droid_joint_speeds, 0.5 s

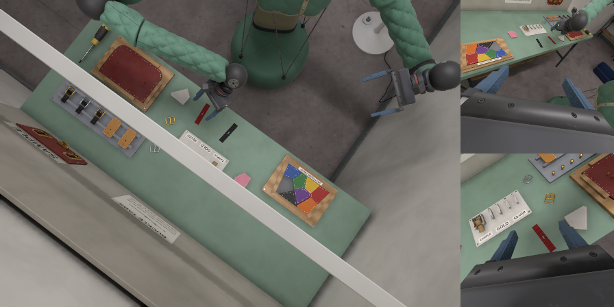R joints 109 54 -114 133 -124 105 128, 652 -312 104, 45 -55 -70, -78 -63 -1, 84. L joints 38 45 2 130 -78 91 -5, 589 263 295, 26 -80 -54, -93 -35 7, 110. Torso joints 543. Base. Camera 908 -179 1259, -8 0 -100, -12 99 1

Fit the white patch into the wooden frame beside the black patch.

[-0.07, 0.29, -0.06, 0.03, 0.06, 0.18, 0.31, 0.24, 0.01, 0.00, 0.00, 0.00, 0.00, 0.00, 0.00, 0.00, -0.002, 0.000, 0.000, 0.000]
